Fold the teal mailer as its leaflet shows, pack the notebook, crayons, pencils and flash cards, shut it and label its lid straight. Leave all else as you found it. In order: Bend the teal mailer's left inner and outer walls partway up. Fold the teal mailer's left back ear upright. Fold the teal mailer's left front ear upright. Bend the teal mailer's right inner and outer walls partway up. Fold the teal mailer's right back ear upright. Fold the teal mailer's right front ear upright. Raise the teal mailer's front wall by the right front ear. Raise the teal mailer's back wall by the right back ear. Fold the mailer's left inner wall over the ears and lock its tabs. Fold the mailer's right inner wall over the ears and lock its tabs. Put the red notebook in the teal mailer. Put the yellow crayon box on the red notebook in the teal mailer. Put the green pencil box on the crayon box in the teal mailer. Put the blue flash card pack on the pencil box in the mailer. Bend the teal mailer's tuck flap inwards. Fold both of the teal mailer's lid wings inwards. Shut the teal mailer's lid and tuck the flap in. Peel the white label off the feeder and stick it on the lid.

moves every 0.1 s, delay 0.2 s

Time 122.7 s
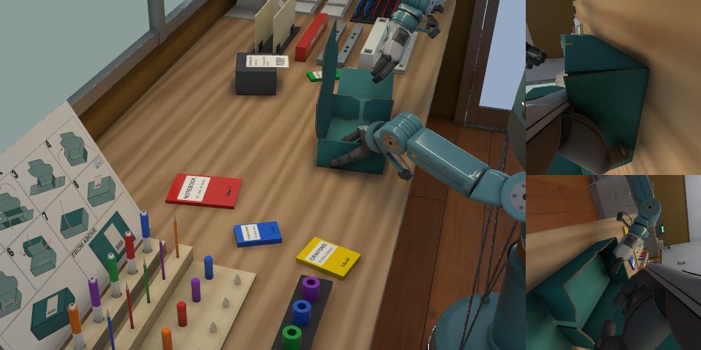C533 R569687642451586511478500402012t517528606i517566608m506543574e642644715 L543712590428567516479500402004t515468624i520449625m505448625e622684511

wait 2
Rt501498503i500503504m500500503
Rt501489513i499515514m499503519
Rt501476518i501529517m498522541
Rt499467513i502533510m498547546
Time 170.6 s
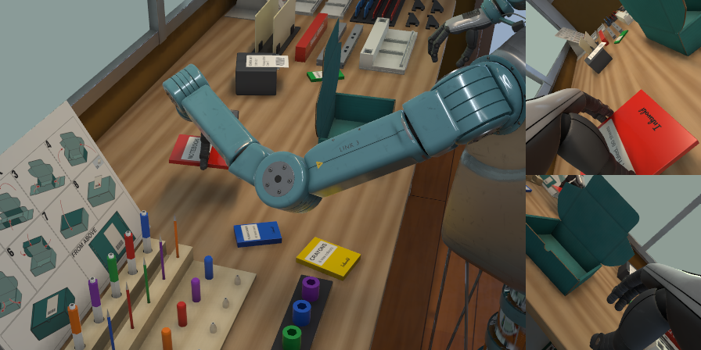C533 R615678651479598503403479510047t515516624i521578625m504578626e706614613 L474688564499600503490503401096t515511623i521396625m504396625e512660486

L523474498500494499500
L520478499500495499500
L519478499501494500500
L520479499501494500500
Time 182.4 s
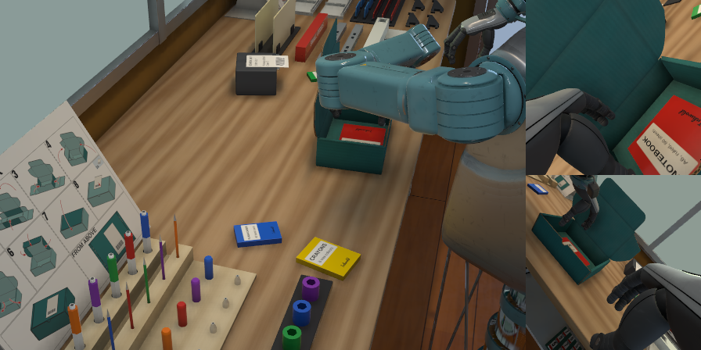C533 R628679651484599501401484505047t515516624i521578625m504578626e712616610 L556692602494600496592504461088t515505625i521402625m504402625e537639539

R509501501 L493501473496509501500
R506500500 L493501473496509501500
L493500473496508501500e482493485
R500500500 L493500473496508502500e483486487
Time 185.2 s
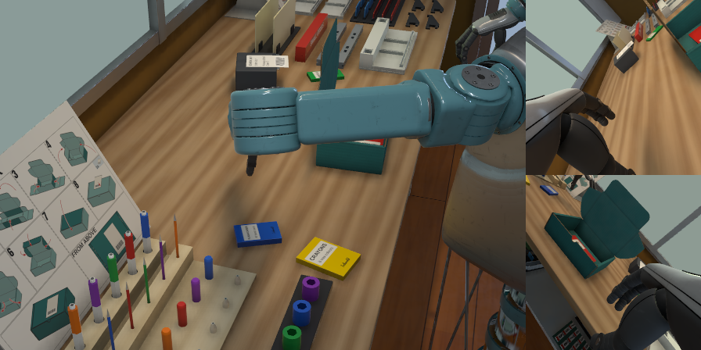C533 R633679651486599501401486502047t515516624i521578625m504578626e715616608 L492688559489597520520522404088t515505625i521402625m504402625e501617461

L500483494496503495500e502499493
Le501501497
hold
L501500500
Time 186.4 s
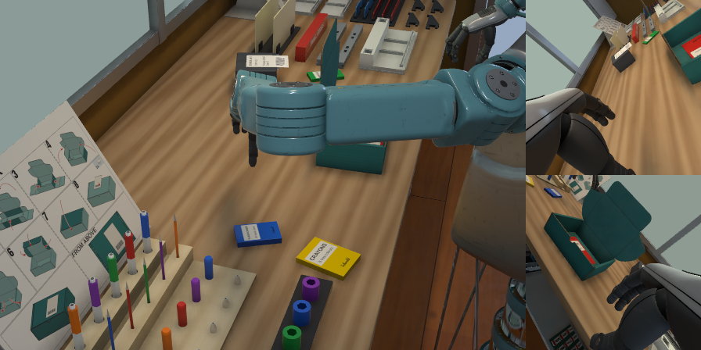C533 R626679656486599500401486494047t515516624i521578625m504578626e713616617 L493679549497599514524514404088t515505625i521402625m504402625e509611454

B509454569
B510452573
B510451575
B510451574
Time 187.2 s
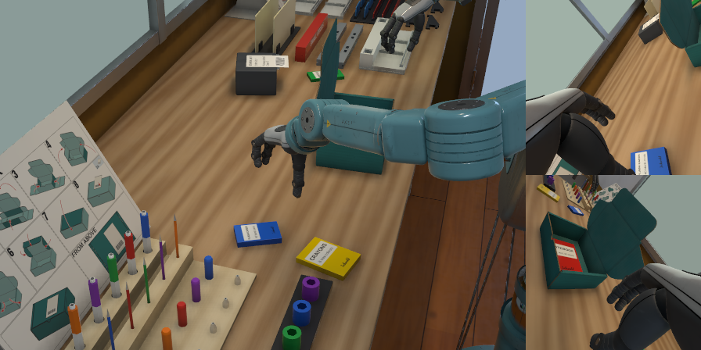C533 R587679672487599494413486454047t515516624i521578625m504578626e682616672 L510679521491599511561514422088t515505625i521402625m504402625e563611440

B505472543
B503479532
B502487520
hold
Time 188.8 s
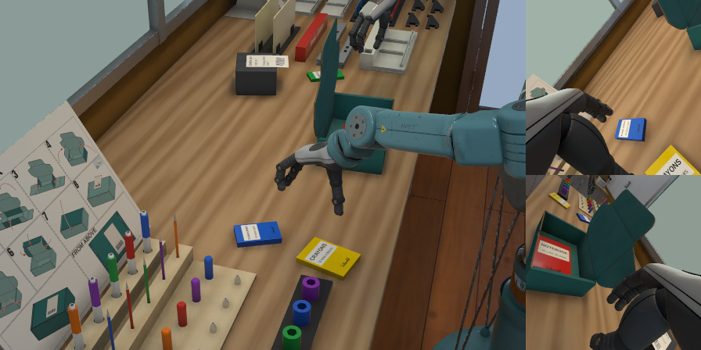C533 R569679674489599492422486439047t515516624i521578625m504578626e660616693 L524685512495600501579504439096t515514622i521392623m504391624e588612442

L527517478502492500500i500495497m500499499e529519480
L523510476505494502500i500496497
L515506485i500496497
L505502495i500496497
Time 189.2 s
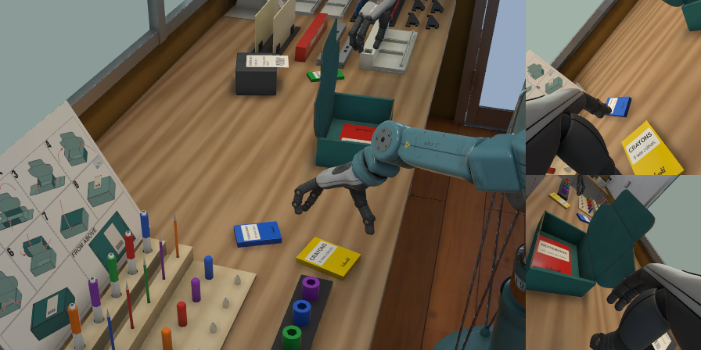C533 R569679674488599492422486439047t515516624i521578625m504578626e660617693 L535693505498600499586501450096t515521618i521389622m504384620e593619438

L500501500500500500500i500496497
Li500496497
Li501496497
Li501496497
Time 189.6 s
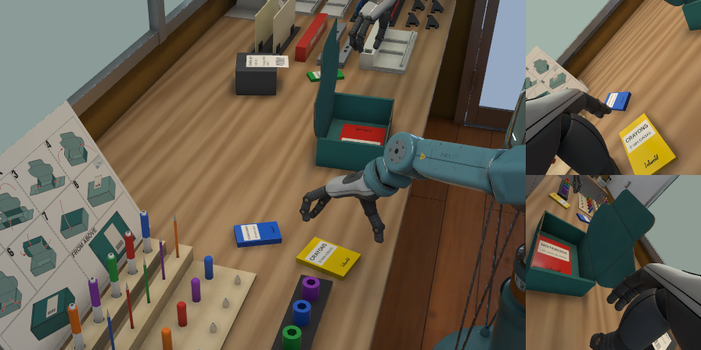C533 R569679674489599492422486439047t515516624i521578625m504578626e660617693 L537694503497600501587503451096t515521618i521389622m504385620e599621435

Li501496497
L499500500i500496497
Li500496497
Li500496497
Li500496497
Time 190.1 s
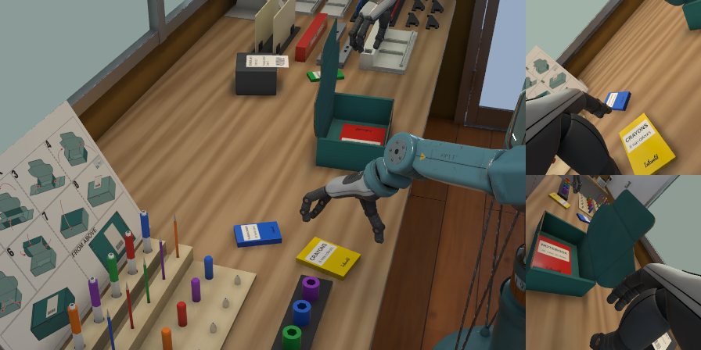C533 R569679674489599492422486439047t515516624i521578625m504578626e660617693 L537694503497600501587503451096t515521618i521389622m504385620e599621435

Li500496497
Li500496497
L499503501i500496497
L497508502500501500500i500496497
L494517505500502500500i500496497
L490526509500503500500i501496497
L490529510500503500500i501497497
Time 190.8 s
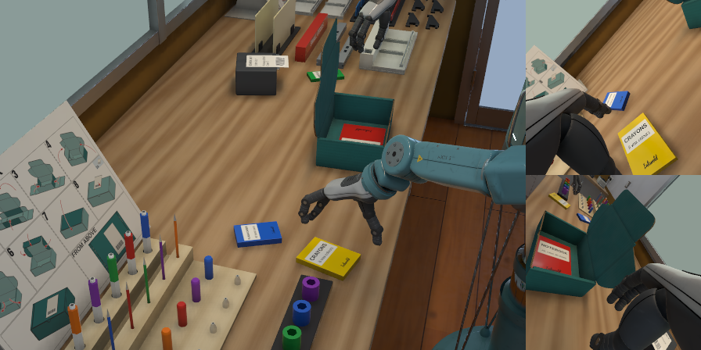C533 R569679674489599492422486439047t515516624i521578625m504578626e660617693 L536697504497600502587503450096t515521618i521389622m504385620e598621435

L491527508500502500500
L494523505
L498518502500501500500
L500515500
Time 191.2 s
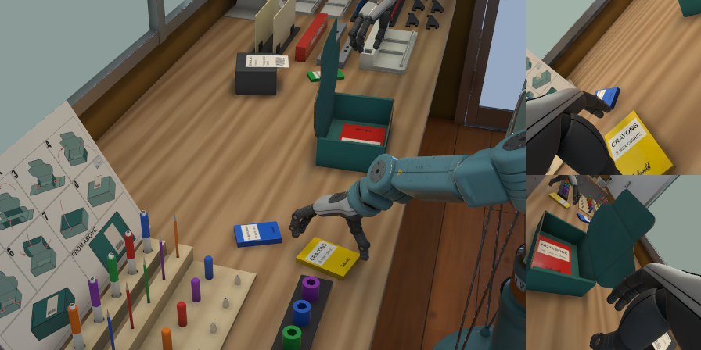C533 R569679674489599492422486439047t515516624i521578625m504578626e660617693 L532709507498600501585503447096t515521618i521387620m504385620e589623441

L500513500i500499500
L500510500
L500505500
hold
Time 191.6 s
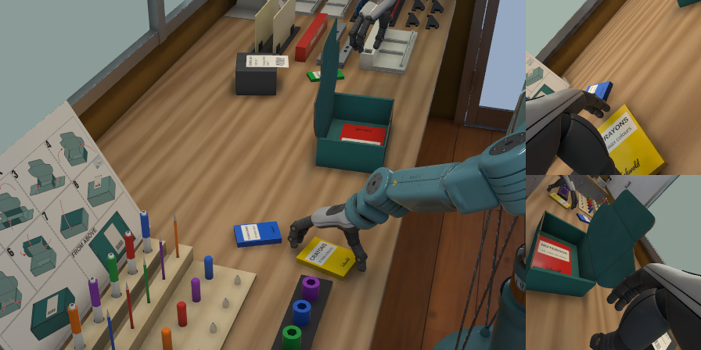C533 R569679674489599492422486439047t515516624i521578625m504578626e660617693 L532715508498600501585503447096t515521618i521385619m504384620e586626443

hold
Lt500498501i500504502m500503502
Lt500496502i500506503m500505503
Li500506503m500505503
Lt500497502i500504503m500506503
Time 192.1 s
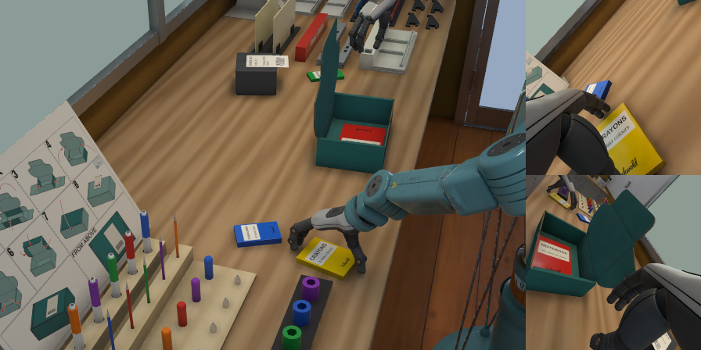C533 R569679674489599492422486439047t515516624i521578625m504578626e660617693 L532716508498600501585503447096t515520618i521387620m504386621e586626444

Li500503502m500505502
Lt500497502i500505503m500505502
Lt500496502i500506502m500505501
Lt500496502m500505501
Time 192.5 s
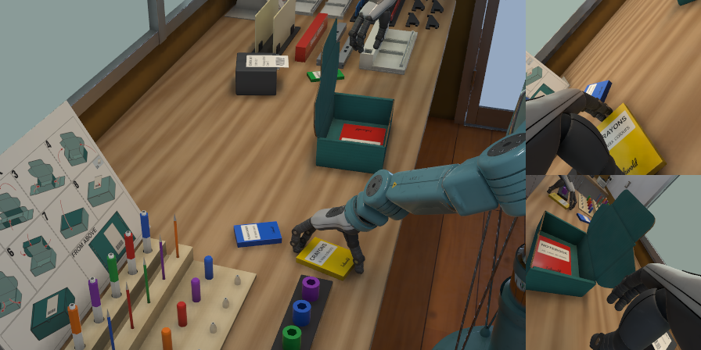C533 R569679674489599492422486439047t515516624i521578625m504578626e660617693 L532716508497600501585503447096t515517621i521392623m504392624e586626444

L500501500500500500500t500496502
Lt500499500i500497499m500506500
Li500497499
Lt500499500m500505500
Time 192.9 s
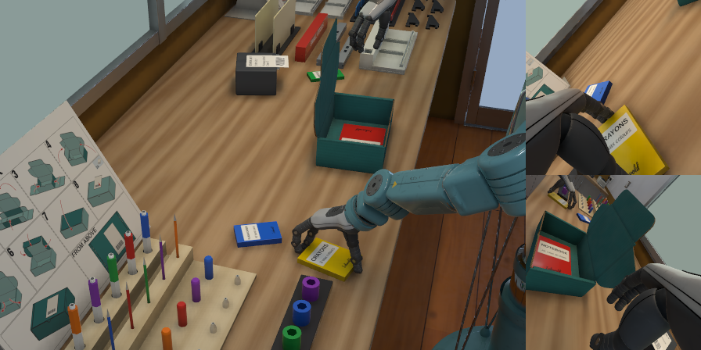C533 R569679674489599492422486439047t515516624i521578625m504578626e660617693 L532715508497600502585503447096t515515622i521399626m504396625e586626444

Lm500506501
Lm500506501
Lm500506500
Lt500495502m500501500
Lt500489504i500501500m500501500
Lt500485505i500504501m500503501
Lt500484505i500505502m500505501
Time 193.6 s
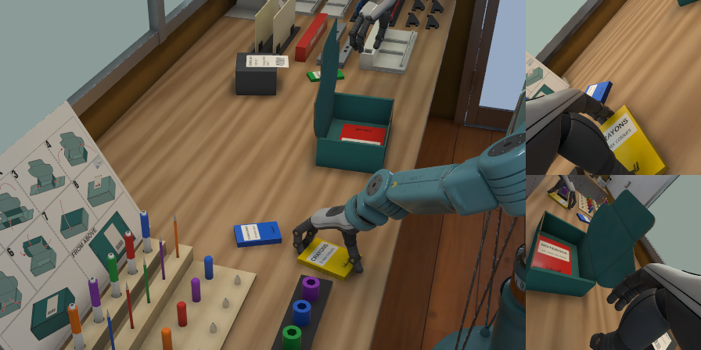C533 R569679674489599492422486439047t515516624i521578625m504578626e660617693 L532715508497600502585503447096t515516621i521398626m504401625e586626444

Lt500486504
hold
hold
L500499500
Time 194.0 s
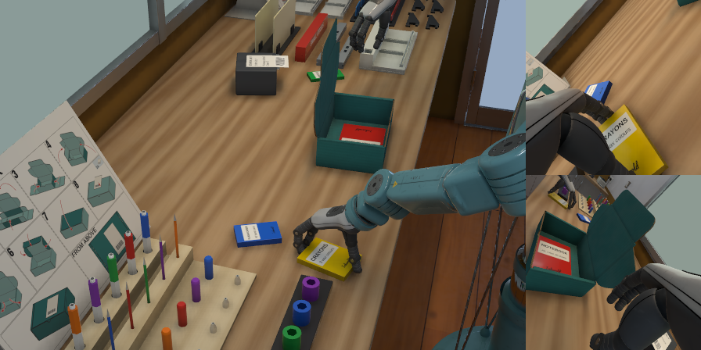C533 R569679674488599492422486439047t515516624i521578625m504578626e660617693 L532715508497600502585503447096t515513623i521399626m504400625e586626444

L500494500
L499485500
L499475500
L500465500
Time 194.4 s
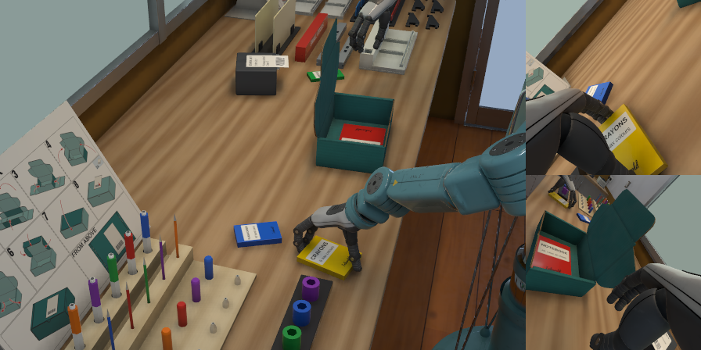C533 R569679674489599492422486439047t515516624i521578625m504578626e660617693 L532713508497600501585503447096t515512623i521399626m504400625e586626443

L501460502500501500500
L503463511500504500500
L505470522500508500500t500489503i500506502m500507500
L508482537500512500500
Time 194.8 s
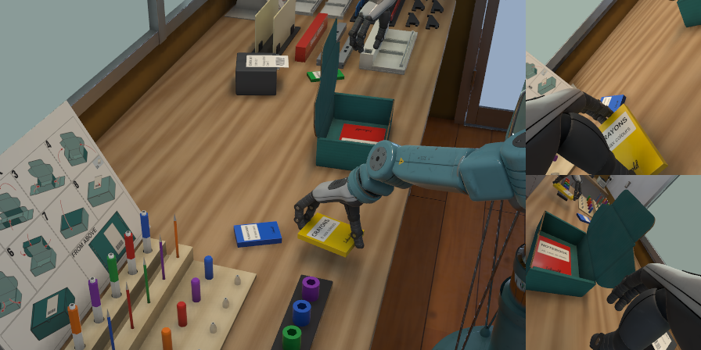C533 R569679674488599492422486439047t515516624i521578625m504578626e660617693 L532699508497600502584503446096t515512623i521399626m504400625e591621440

L510492547500515500500
L510498543500514499500
L508500534501512500500
L507500528501510500500
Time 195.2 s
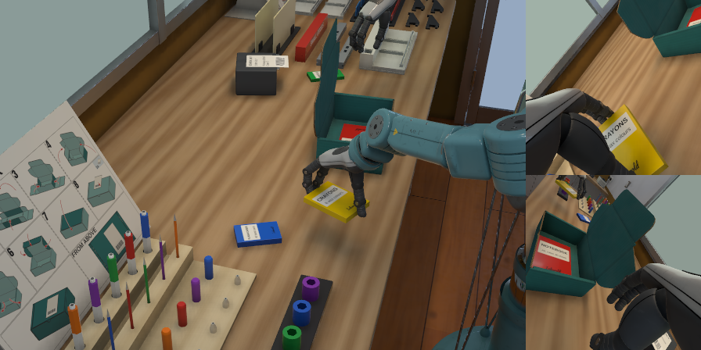C533 R569679674489599492422486439047t515516624i521578625m504578626e660617693 L536692525498600502573503431096t515513623i521399626m504400625e585619444

L507500528500509500500
L506500529500510500500
L506500528500510500500
L507500527501509500500e485497520
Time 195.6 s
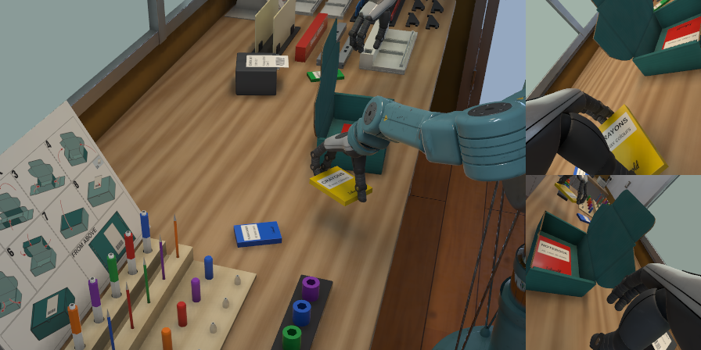C533 R569679674489599492422486439047t515516624i521578625m504578626e660617693 L539692537498600502561503421096t515513623i521399626m504400625e577618451

L507500528501509500500e485495521
L506500528500510500500
L506500528500510500500
L507499528500509500500t499490503
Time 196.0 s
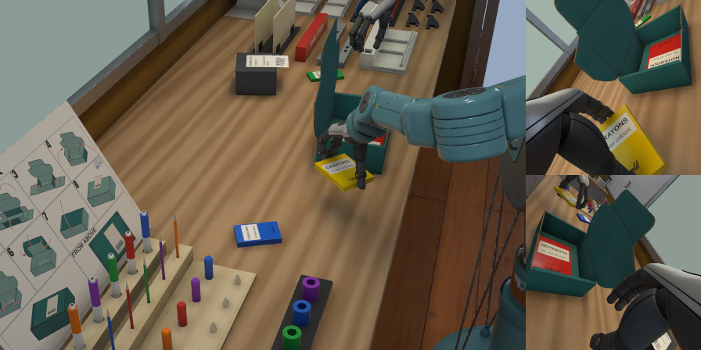C533 R569679674489599492422486439047t515516624i521578625m504578626e660617693 L542692549498600503550503413096t515513623i521399626m504400625e571617460

L507499528500509500500
L507500528500510500500
L506500528501510500500
L506500528501509500500e490495528
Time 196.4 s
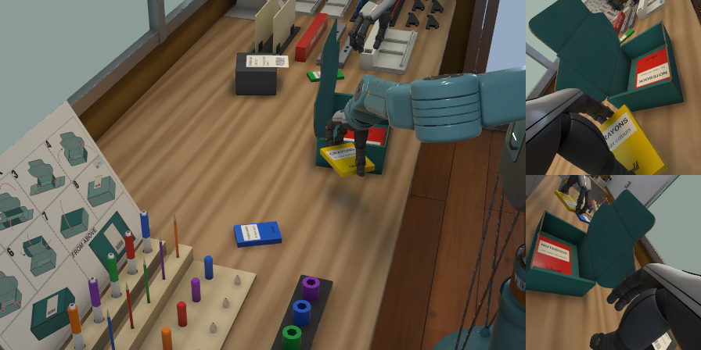C533 R569679674489599492422486439047t515516624i521578625m504578626e660617693 L545692561499600503537503407096t515513623i521399626m504400625e565616470

L507500528500509500500e491495528
L507499528500509501500e493497527
L506500528500510500500
L506500528500510500500
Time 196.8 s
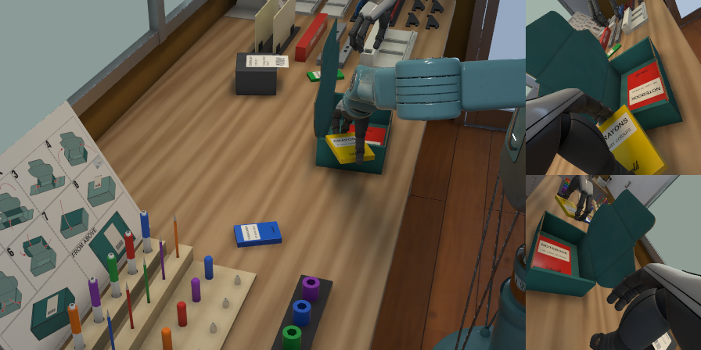C533 R569679674489599492422486439047t515516624i521578625m504578626e660617693 L548692574499600503523503403096t515513623i521399626m504400625e560615482

L506500528500509500500
L506500528500509500500
L507500528501510500500
L507500528501510500500
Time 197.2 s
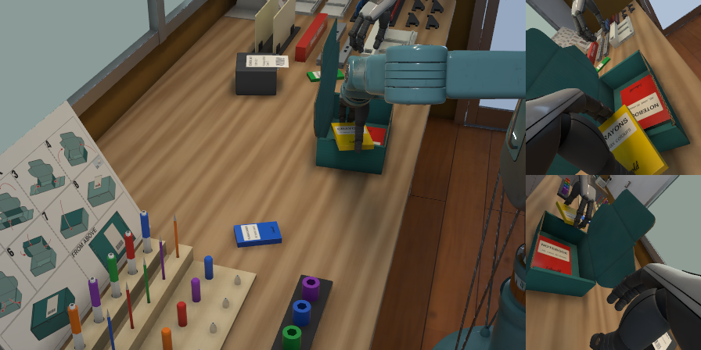C533 R569679674489599492422486439047t515516624i521578625m504578626e660617693 L550692586500600503509503400096t515513623i521399626m504400625e558615494

L507500530500510500500
L508500539500513501500
L511500547500516501500e505518546
L511500543500514500500e507516544
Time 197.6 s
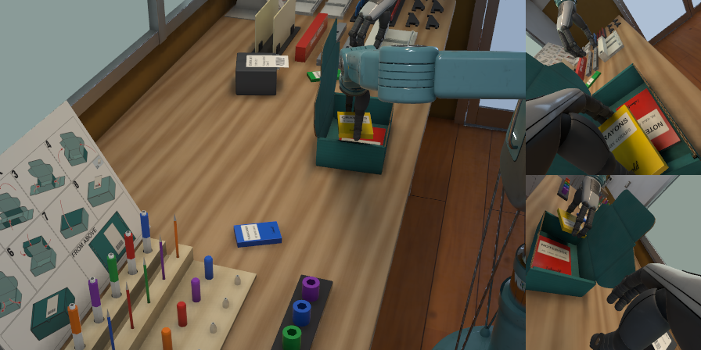C533 R569679674489599492422486439047t515516624i521578625m504578626e660617693 L553692599500600503493503400096t515513623i521399626m504400625e558619505

L508499532501511500500e508513532
L504499517
hold
L500501500500500500500
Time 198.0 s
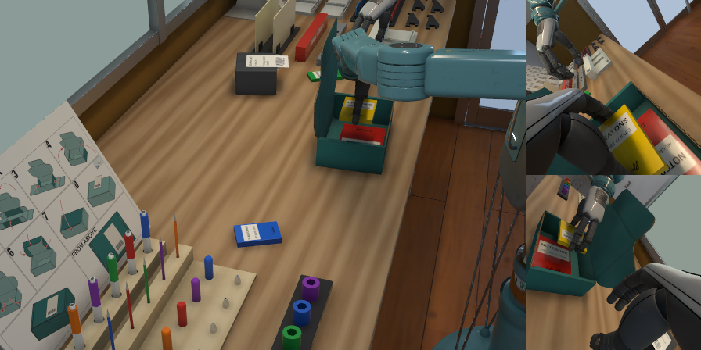C533 R569679674488599492422486439047t515516624i521578625m504578626e660617693 L557692615501600503475503403096t515513623i521399626m504400625e560626522

hold
hold
L499504500
L498510501
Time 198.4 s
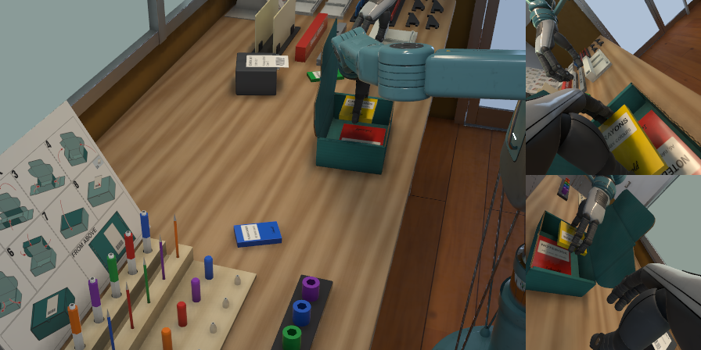C533 R569679674489599492422486439047t515516624i521578625m504578626e660617693 L558692616501600503474504403096t515513623i521399626m504400625e561627523

L497518503
L497525503500499501500t501489503i499506502
L498529502
L499529501
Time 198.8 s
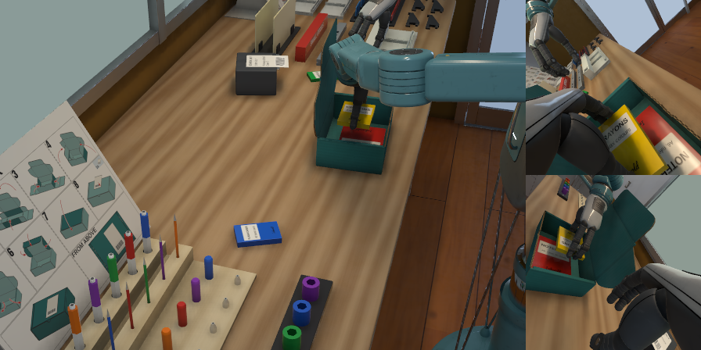C533 R569679674489599492422486439047t515516624i521578625m504578626e660617693 L557698616501600503474504403096t515513623i521399626m504400625e562630525

L500524501
L500519500
L500513500500500500500e503506504
L500508500e501503503
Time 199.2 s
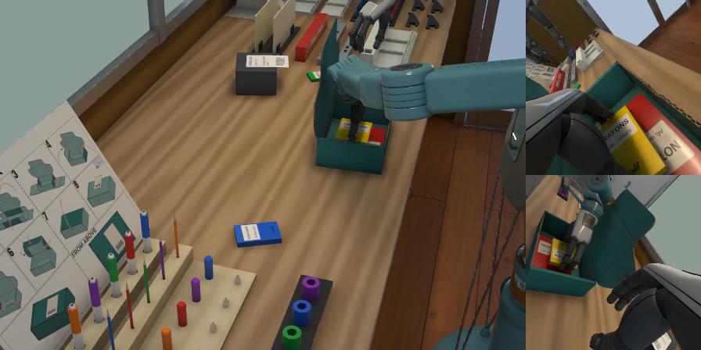C533 R569679674489599492422486439047t515516624i521578625m504578626e660617693 L556709617500600503475503403096t515514622i521400626m504402625e564638527

L500504500e500501502
hold
hold
hold
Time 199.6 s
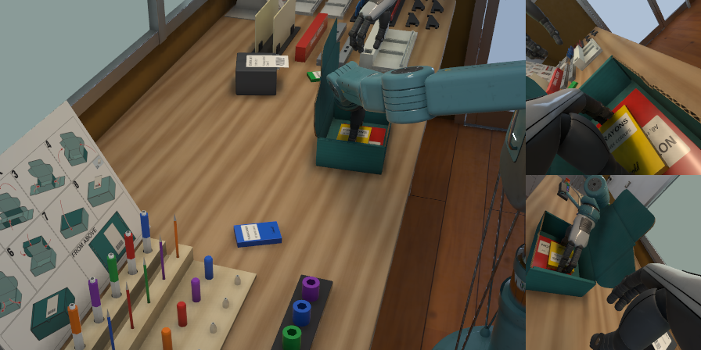C533 R569679674489599492422486439047t515516624i521578625m504578626e660617693 L556712617501600504475504403096t515514622i521400626m504402625e565640528

Lt499491503i500504501m500503501
Lt500497501i500501500m500501500
Lt500501500i500499500m500499500
Li500498500
Lt500501499i500497499m500498500
Lt500503498i500497499m500497500
Lt500505496i500494497m500492499
Lt500508495i500489495m500482494
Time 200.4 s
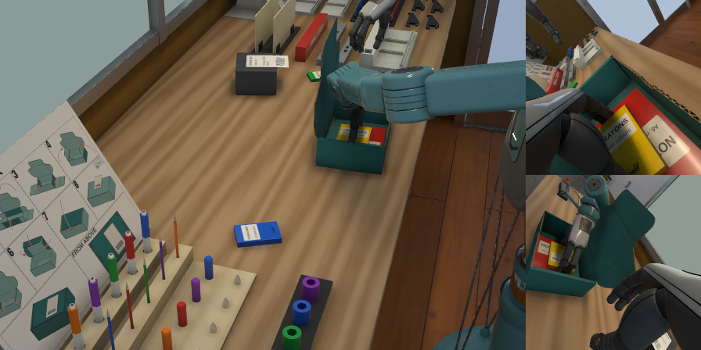C533 R569679674489599492422486439047t515516624i521578625m504578626e660617693 L556712617501600504475504403096t515516622i521399626m504400625e565640528

Lt500505497i500490495m500481492
Lt499501499i500493496m500490495
Lt498499501i500497498m500499499
Lt500499501
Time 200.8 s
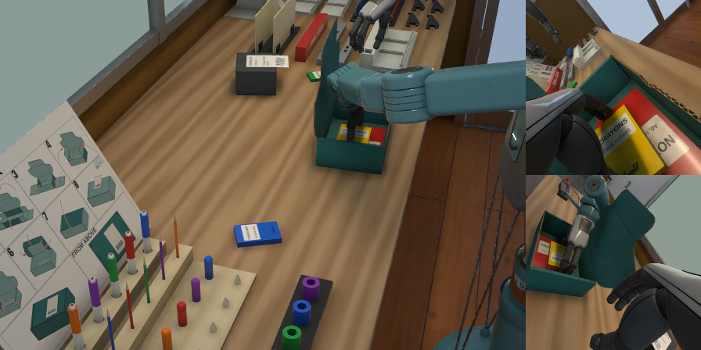C533 R569679674489599492422486439047t515516624i521578625m504578626e660617693 L556713617501600503475503403096t515523617i521389621m504385621e565640528

Lm500503501
Lt504500500
Lt501499500
hold
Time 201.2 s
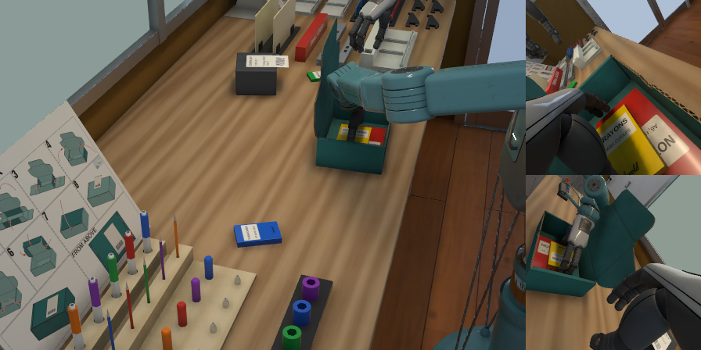C533 R569679674489599492422486439047t515516624i521578625m504578626e660617693 L556712617501600503475503403096t515522618i521386619m504384620e565640528

hold
R499501501500503500500t500495500i500505500m500505500 L500495500
R498502503500506500500t500490500i500510500m500510500 L500488500
R496502505500511499500 L500476500
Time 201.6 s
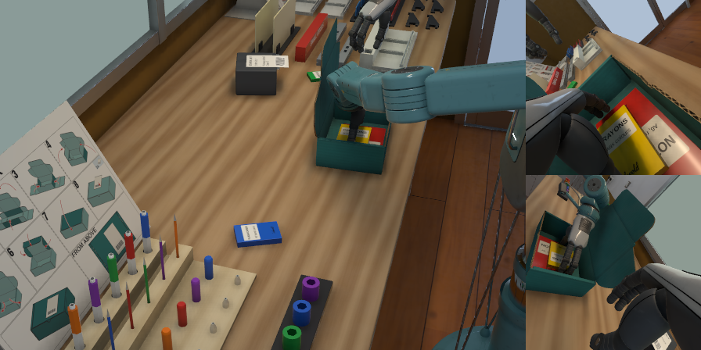C533 R569679674488599492422486439047t515516624i521578625m504578626e660617693 L556712617501600503475503403096t516521618i521386619m504385620e565640528

R494504507500515499500 L501467498
R494504508499518499500 L500463492
R494505509499519499500 L497465484501499502500e489472477
R493505509500519499500 L491477470503498504500e488475464
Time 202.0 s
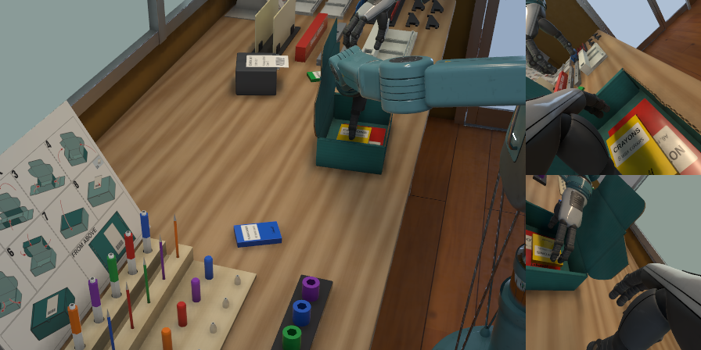C533 R567681676489599493412487455066t515507624i521587626m504587626e661617693 L556701616500600503475503403096t516521618i521386619m504385620e563634526

R493504508500518499500 L486490459504497505500
R494503506500515499500e500501500 L487498460503498504500
R495502505500512500500 L489500468503498503500
R497504506500510500500 L490501473502498503500
